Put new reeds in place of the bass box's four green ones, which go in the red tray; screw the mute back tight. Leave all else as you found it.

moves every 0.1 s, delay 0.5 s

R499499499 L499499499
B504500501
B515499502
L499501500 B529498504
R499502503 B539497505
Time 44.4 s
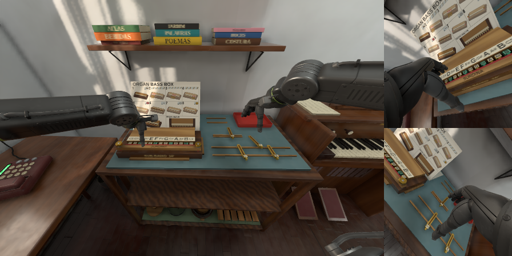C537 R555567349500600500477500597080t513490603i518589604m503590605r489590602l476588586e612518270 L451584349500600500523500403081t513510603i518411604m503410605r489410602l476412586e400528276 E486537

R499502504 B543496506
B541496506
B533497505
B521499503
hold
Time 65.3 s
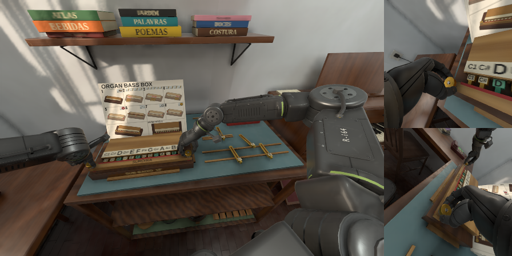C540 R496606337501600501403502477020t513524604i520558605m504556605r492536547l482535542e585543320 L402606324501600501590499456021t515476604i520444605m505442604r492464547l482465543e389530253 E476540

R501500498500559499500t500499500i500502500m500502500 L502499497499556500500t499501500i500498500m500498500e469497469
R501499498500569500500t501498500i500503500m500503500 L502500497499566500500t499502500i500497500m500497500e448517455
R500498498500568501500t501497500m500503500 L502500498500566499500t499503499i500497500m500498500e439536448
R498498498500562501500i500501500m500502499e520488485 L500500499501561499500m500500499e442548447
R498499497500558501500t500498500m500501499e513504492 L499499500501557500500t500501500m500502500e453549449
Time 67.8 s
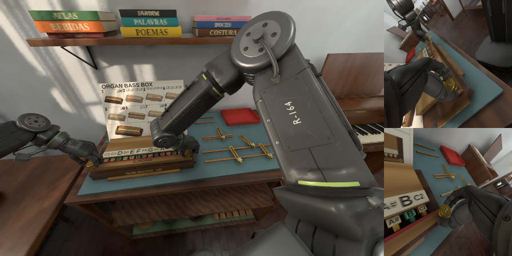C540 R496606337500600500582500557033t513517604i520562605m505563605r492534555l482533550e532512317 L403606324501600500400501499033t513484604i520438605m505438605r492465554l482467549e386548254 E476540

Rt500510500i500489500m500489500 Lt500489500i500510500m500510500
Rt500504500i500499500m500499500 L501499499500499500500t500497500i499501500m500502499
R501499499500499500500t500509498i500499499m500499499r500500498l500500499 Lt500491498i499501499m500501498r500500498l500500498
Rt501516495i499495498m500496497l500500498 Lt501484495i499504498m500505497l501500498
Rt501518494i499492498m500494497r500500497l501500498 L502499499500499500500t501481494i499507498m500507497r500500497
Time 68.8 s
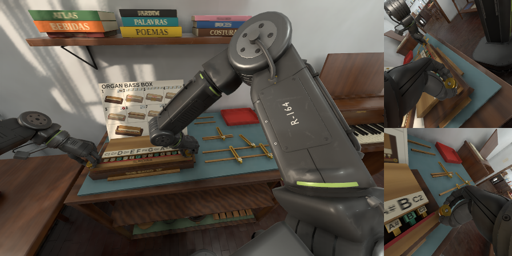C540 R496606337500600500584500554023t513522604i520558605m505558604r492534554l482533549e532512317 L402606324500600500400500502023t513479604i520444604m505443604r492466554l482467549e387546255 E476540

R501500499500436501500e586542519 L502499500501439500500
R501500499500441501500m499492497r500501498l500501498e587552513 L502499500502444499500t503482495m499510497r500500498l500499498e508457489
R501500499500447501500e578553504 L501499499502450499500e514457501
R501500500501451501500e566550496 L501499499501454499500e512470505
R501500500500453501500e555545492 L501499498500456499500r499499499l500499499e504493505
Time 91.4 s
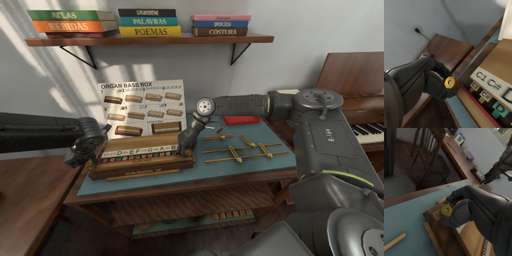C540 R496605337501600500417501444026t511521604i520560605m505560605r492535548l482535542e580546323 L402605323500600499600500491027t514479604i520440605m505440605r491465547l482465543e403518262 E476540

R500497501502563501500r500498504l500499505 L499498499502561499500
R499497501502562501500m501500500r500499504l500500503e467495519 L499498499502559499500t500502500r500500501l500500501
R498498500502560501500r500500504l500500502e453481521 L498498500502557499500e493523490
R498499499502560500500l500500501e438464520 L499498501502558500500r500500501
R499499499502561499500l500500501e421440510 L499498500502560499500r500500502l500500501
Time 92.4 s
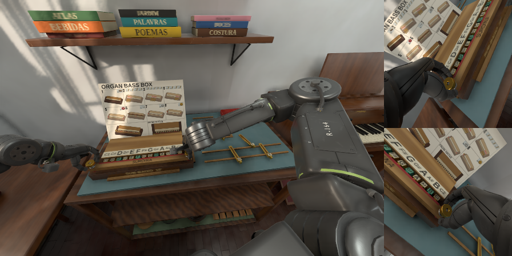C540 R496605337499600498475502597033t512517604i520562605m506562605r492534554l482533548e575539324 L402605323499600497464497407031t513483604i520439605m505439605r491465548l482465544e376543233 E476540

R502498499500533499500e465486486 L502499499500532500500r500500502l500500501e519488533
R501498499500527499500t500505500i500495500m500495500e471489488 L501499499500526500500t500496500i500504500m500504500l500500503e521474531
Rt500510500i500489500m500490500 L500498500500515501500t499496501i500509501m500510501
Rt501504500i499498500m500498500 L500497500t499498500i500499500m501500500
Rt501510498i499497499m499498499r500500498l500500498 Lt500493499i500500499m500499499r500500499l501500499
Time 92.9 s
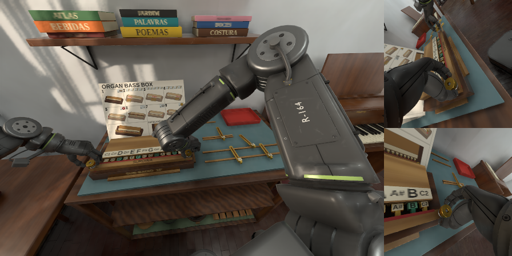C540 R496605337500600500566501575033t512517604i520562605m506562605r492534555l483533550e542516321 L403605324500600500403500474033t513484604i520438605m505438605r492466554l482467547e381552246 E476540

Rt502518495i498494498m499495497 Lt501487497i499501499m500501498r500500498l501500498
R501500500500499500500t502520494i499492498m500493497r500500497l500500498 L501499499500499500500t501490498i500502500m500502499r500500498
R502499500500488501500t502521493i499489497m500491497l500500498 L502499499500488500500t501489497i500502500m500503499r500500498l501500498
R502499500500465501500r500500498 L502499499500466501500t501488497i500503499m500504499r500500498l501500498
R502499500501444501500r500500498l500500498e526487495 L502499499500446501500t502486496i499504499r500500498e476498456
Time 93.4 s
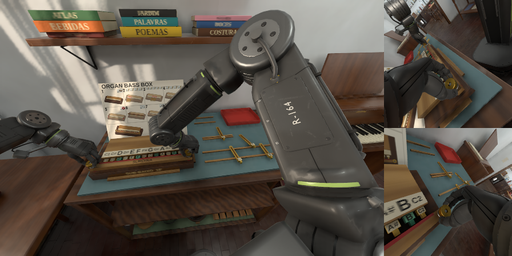C540 R496605337500600500585500553025t512520605i520558606m506558605r492534555l483533550e532511317 L403605324500600500400500502028t513482605i520441605m505442605r492466555l482467550e387546255 E476540

R502499499500433500500t503521493i499491497r500500498e544496502 L502498499501435500500t503484495i499505498m500505498r500500498l500500498
R501500499500431500500r500500498l500501498e566515512 L502498499502434500500i499505499r500500498l500500498
R501500499500435501500e582536518 L503498500502437499500t503482495i499509498m500510497r500500498
R501499499500440501500r500500498l500501498e586549514 L503498500502442499500t503483495i499510498r500500498l500499498
R500499500500448501500e577551507 L503498500502449499500r500499498e517450501
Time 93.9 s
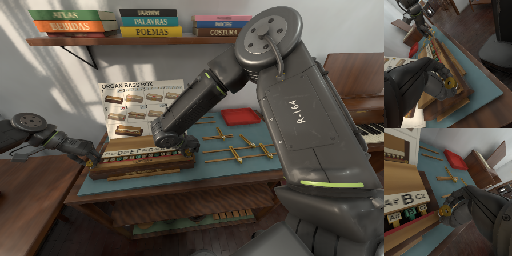C540 R496605337500600499569500572022t512521604i520556605m505556604r492534552l482533547e534510316 L402605324499600499402499479023t512478604i520443604m505442604r492466552l483467547e385545252 E476540

R500499500500454501500e564548500 L502498499501456499500e518460507
R501500500501459501500i498490497r499501499l500501499e552542495 L502499498501461499500e510481506
R500500499500458501500e544539492 L502499498500459499500e499505503
R500500499500452501500e536533490 L501499499501453500500t505481494i499508498r500499499l500499499e492524505
R501500498499446501500 L501499499501447501500e492533512
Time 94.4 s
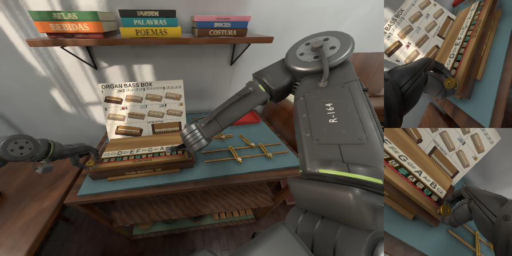C540 R496605337501600499477501597021t512522604i520557605m505556604r492534549l482534544e562518321 L402605324499600499462499408022t512478604i519444604m505443604r492466549l482466544e379534236 E476540

R501500499500443501500r500501499e514513495 L500499500502445501500
R500499499500444502500 L501499499501445501500t504483495
R500499500500443501500 L501499499501444501500e523493541
R500498499499438501500 L502498499500439500500e539476550
R499497498499432501500 L502497499500435501500e555464555
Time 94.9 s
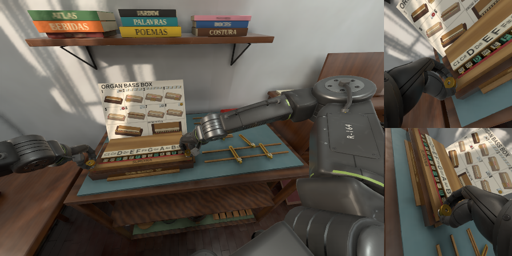C540 R496605337501600499419502559021t512522604i519557605m505556604r491535548l482535543e585537318 L402605324500600498527498404022t512477604i520443605m505442604r492465547l482465543e382528237 E476540

R499496498499429501500 L501496499500432501500t500483494i499510497e568462555
R500495498499437502500 L501494499500440502500e560475544
R500496497499460501500 L501494500501461502500e538489527
L501495499e517498513
R500498497500495500500 L501497498500495500500
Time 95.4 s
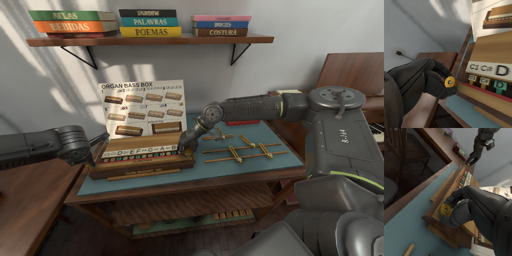C540 R497605337502600500404502473021t512523604i520558605m505557605r491535547l482535543e586543319 L402605324502600499592498461022t515477604i520442605m505443604r492464547l482465542e388530251 E476540

Rt502517495i499490498r500501500
Rt502519494i499489497
hold
R500497498501502499500i499490497 L500498498500502500500t500484495m499508497
R500493498501506499500t503519494 L500493499500505500500
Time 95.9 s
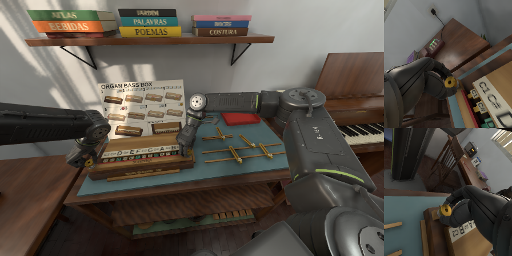C540 R496604337500600500442500418021t512523604i519557605m505556605r491535547l482535543e573546326 L402604323500600500597500525022t514477604i520443605m505443604r492464547l482465542e408519266 E476540

R500489498501511500500 L500489499500511500500t499485496i499509498m500508498
R501488498500519500500t503516495i499492498m500493498 L500487498500518500500
R500489500500523500500t503512497i499494499m500496499 L501489500500522500500
R497494504500523500500t502512497 L502494507500522500500
R493497510500523500500 L503498515501522500500
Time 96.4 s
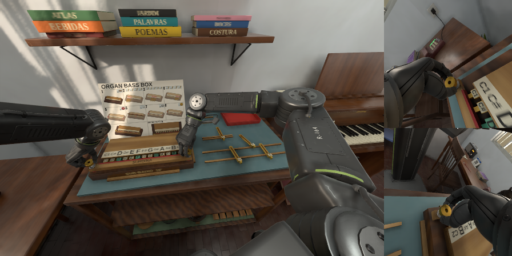C540 R496603337500600499443499418021t511522604i520557605m505556605r492536547l482535543e573547326 L402603323500600500597500525022t514477604i520442605m505443604r492464547l482465542e408519267 E476540

R490500516500527500500e502494498 L506501523501525500500
R487501521500534500500t501513497i499492498m500494498 L508501531501531500500t503484495i499507498m499507497e493513503
R485501525501542500500t501515496i499491498 L511501538500538500500e483526502
R482501529501547500500t501517495i499490497m500493497 L511502542500543500500e475538501
R481501531501550500500 L510502542501543500500e477540501
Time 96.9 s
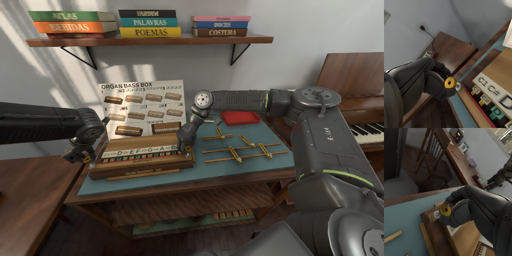C540 R495599338500600500421500439022t512522604i520558606m505557605r492536547l482535543e578545324 L403599325500600499600500496022t512478604i520443605m506443605r492464547l482465542e406516263 E476540

R480500531501551501500e482481503 L507502539502540500500
R481500530501550501500e479487505 L506502534502534500500
R482500527502546501500e476492507 L506503527502528499500t501485496i498508498
R484500524502540501500e476499508 L505508519501520499500
R487502519502532501500e477503508 L503513511501513499500
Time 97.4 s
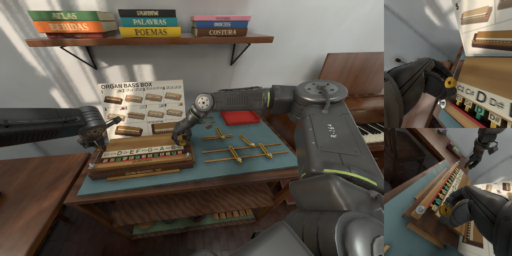C540 R489600349501600499400501494021t512522604i520557605m505556605r492536547l482535543e578541323 L407600341500600498583499445022t513477604i520443605m505443604r492464547l482465542e401524263 E476540

R491506514502523500500 L501516505
R495512509501515500500 L501515501
R497516504501508500500
R499516501t501510498i499494499m500496499 L501504499t500491498i500505499m500504499
Rt500502500i500499500m500499500 Lt500498500i500501500m500501500
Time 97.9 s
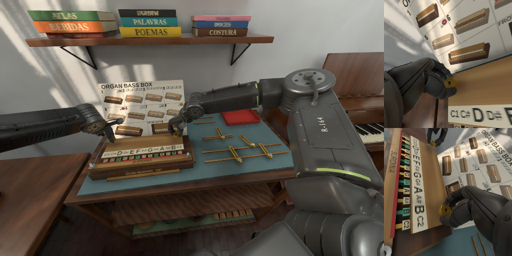C540 R482601361500600499417501555021t512522604i521557605m505556605r492536547l482535543e569535325 L410602354500600499552499415022t513478604i519443605m504443604r492464547l482465542e398533265 E476540

Rt500499500i500501500m500501500 Lt500501500i500499500m500499500
Rt500499500i500502500m500502500 Lt500501500i500498500m500498500
Rt500499500i500502500m500502500 Lt500502500i500498500m500498500
Rt500498500i500502500m500502500 Lt500502500i500497500m500498500
Rt500496500i500503500m500503500 Lt500502500m500498500
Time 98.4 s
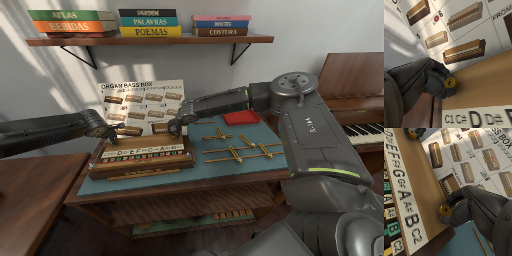C540 R480607365500600500432500573022t512522604i521557605m505556605r492536547l482535543e564537327 L410607355500600500548500412023t513478604i520443605m504443605r492464547l482465542e398537267 E476540

Lt500503500i500499500m500498500r500501502l500501501
Rt501498500m500502500r500500501l500500502 Li500499500r500502505l500502504
Ri499501500r500498505l500498504 Lm501499500r500501505l500501503
Rm500501500r500499504l501498505 Lm501499500l501501505
Rr500499505l500499503 Lr500500502
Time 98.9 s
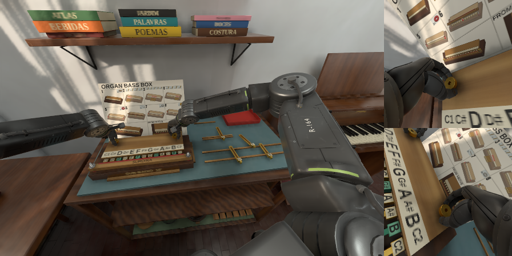C540 R479607365500600500432500573028t512519605i521560606m505559605r492536547l482535543e564538327 L410607355500600500548500412029t513481604i520439605m504440605r492464547l482465542e398537267 E476540

R500499498r500499504 L499499498r500500502l500500503
Rl500500501
Rr500500502l500500501 Lr500500502l500500501
Rr500500501
Rl500500501
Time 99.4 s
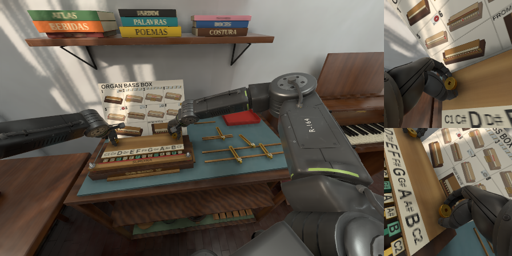C540 R479607365500600500432500573033t512516605i520563606m505562605r492535551l482534547e564538327 L410607355500600500548500412033t513484604i520438605m505438605r492466552l482467547e398537267 E476540

R500500499
R500499499l501499501 L500499499
R500493499 L500491499
R500484498500501500500i500499500 L500481497500501500500
R506480489500506500500 L496477481500506500500
R513480476500514500500e511486493 L491481461500512500500
R521485462500522500500e514486492 L486488443500517500500
R526491452500528499500e513488492 L484494434500520500500e457504436
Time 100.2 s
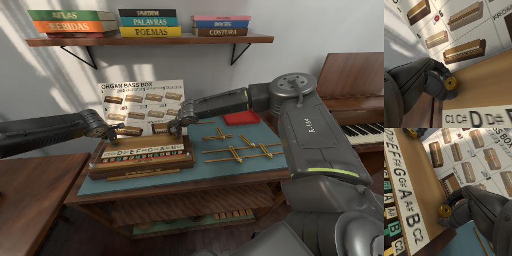C540 R479607365500600500432500573033t512516605i520563606m505562605r492534555l482533550e564538327 L410607355500600500548500412033t513484604i520438605m505438605r492466555l482467550e398537266 E476540

R529496449500531499500e509493495 L485499436500520500500
R529499450500531499500e503495497 L487504445499517500500
R525504459500526499500e498495499 L492513463499512499500
R520509470500520499500e492495501 L497523480
R512517482499512499500e488494502 L500528492e495518499
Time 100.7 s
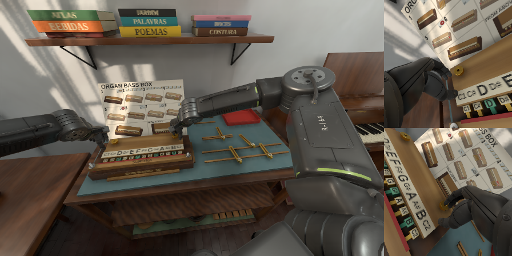C540 R484600356499600500447500585033t512516605i520562606m505562605r492534555l482533550e568533325 L406600342500600500534500406033t513484604i520438605m505438605r492466555l482467550e389532255 E476540

R506523491e487499504 L500527498e496521503
R502525496e488505505 L500519499e497517503
R501523498t500502500i500498500m500499500 Lt500498500i500501500m500501500
R501515499t500508500i500492500m500493500 Lt500493500i500506500m500507500
R501508499t500511500i500489500m500488500 L501500499500501500500t500489500i500511500m500511500
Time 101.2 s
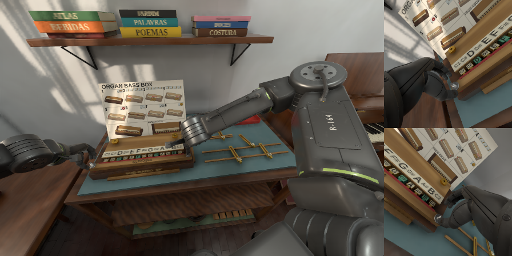C540 R495601339500600501483499599033t512516605i520562606m505562605r492534555l482533550e570531324 L402605324500600500515500401033t513484604i520438605m505438605r492466555l482467550e378537234 E476540

Rt500505499i500497499m500498499 Lt500497500i500501500m500501500
Rt501510497i499495498m500497498r500500498l500500498 Lt500493498i500502499m500502499r500500499l500500499
Rt502517494i499492497m500495497 Lt501487495i499505498m500505497r500500497l500500498
Rm500493498r500500497l501500498 L501499499t501484494i499508498m499508497l501500498
Ri499491498l501501498 Lt501486495r500500498l501500498
